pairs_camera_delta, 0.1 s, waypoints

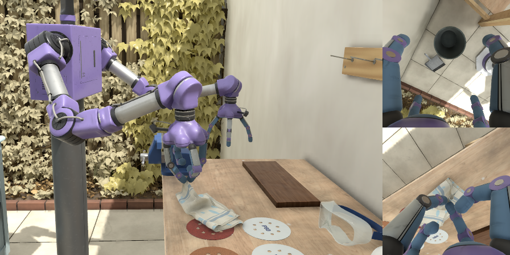R -14 150 1125, 2 97 24, 94 -10 33, 0, tips 0 -9 178, 34 0 133, 0 10 178, -34 0 132. L 191 53 1903, -3 98 22, -10 22 -97, 195, tips 0 110 179, 110 0 179, 0 -110 179, -110 0 179. Camera 1354, 3 -98 -22

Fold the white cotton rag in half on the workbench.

R: position x=+23 y=+16 z=+17 rotation rx=+2.3 ry=+4.1 rz=-6.8 thumb thumb_x=+0 thumb_y=+2 thumb_z=-1 index index_x=+0 index_y=+0 index_z=+0 middle middle_x=+0 middle_y=-7 middle_z=-4 ring ring_x=+0 ring_y=+0 ring_z=+0 | L: position x=+0 y=+0 z=+0
